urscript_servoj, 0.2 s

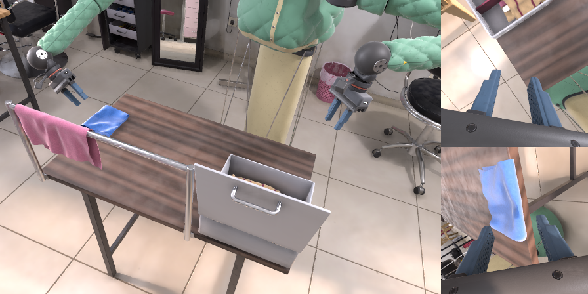R joints 53 57 -71 72 122 -79 -15, 771 -451 835, -20 69 -69, 20 -66 -72, 55. L joints 84 96 -91 138 82 -73 14, 487 456 1071, 17 -9 -98, -49 -87 0, 36. Torso joints 780. Camera 1330 587 1653, -62 -38 -69, -60 80 10
servoj([0.9276, 0.9902, -1.2340, 1.2544, 2.1303, -1.3786, -0.2579]) # right
rq_move(128) # right
servoj([1.4609, 1.6707, -1.5961, 2.4099, 1.4247, -1.2791, 0.2436]) # left
rq_move(173) # left
set_torso([0.780])

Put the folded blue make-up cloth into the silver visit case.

servoj([0.8979, 0.9537, -1.2102, 1.1500, 2.2210, -1.4461, -0.3435]) # right
